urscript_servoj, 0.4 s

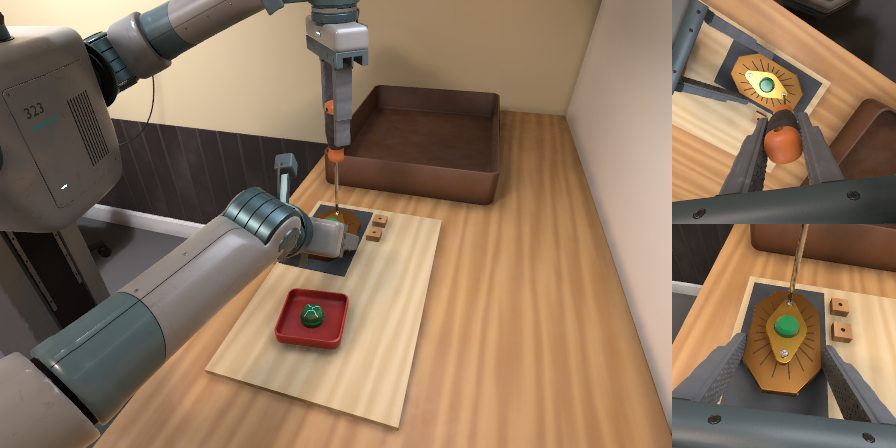R joints 78 51 -80 115 -81 44 -21, 583 -68 829, 16 76 -63, 98 -20 0, 88. L joints 113 13 -91 84 -68 96 -81, 600 -1 993, 0 1 -100, -46 89 0, 32. Torso joints 522. Base. Camera 674 -622 1256, -10 81 -58, 99 11 -2
servoj([1.3541, 0.8833, -1.4015, 2.0105, -1.4120, 0.7755, -0.3708]) # right
rq_move(80) # right
servoj([1.9770, 0.2310, -1.5938, 1.4630, -1.1900, 1.6842, -1.4140]) # left
rq_move(191) # left
set_torso([0.522])
set_base([0.000, 0.000, 0.0000])

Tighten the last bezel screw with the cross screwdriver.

servoj([1.3532, 0.8837, -1.4021, 2.0109, -1.4137, 0.7740, -0.3693]) # right
rq_move(101) # right
servoj([2.0650, 0.2323, -1.7253, 1.4770, -1.0931, 1.5867, -0.4035]) # left
rq_move(255) # left
